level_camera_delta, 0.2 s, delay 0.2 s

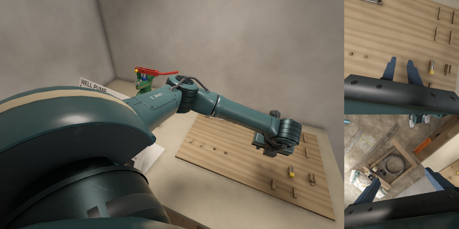R 489 187 -205, 0 100 0, -58 0 81, 110. L 346 505 403, 21 87 45, 90 0 -43, 28. Base. Head 54 40. Camera 617, 0 64 76, 100 0 0

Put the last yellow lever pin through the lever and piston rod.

R500500500 L587531442500501499500 E500500
